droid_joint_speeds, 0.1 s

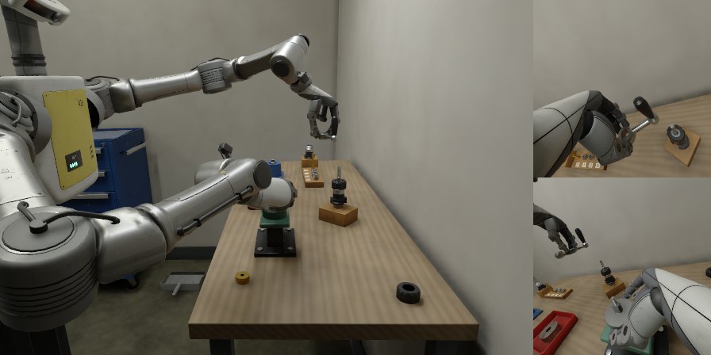R joints 43 60 -45 111 -122 34 -98, 603 -81 120, 5 81 -59, 100 -6 0, 35, tips 13 15 134, 16 86 135, 7 48 68, -12 47 60. L joints 90 44 -64 71 -119 85 -118, 774 129 246, 0 0 -100, -95 -30 -1, 23, tips 15 -30 134, 26 -70 135, 7 -68 135, -11 -47 60. Torso joints 711. Camera 523 -889 413, 7 96 -28, 100 -9 -3

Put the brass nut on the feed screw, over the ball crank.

[0.04, 0.22, 0.02, 0.05, 0.28, -0.06, -0.12, 0.64, -0.003, -0.029, 0.001, -0.001, 0.012, 0.010, 0.000, 0.000, 0.000, 0.000, 0.000, 0.000, -0.03, -0.04, 0.02, 0.49, 0.09, 0.00, 0.17, 0.93, 0.000, 0.000, 0.000, 0.000, 0.000, 0.000, 0.000, 0.000, 0.000, 0.000, 0.000, 0.000, 0.000]
